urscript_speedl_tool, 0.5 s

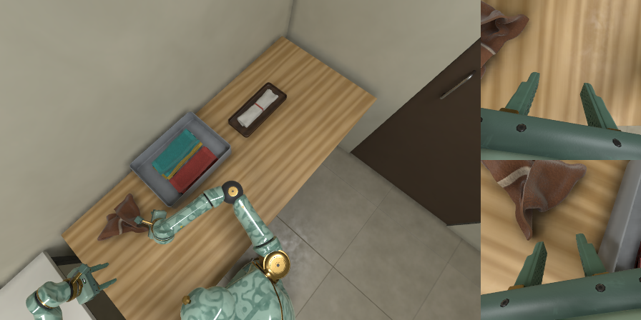R -417 1080 102, -54 79 28, 18 -22 96, 42. L -522 981 -108, 36 91 23, 61 -4 -79, 57. Base. Camera 1180, -2 94 33, 100 2 0

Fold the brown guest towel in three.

speedl(in_tool([-0.003, -0.093, 0.071, 0.05, 0.31, 0.51]), a=5) # right
rq_move(159) # right
speedl(in_tool([-0.005, 0.075, -0.029, -0.11, 0.31, 0.06]), a=5) # left
rq_move(122) # left
set_base([0.000, 0.000, 0.000])
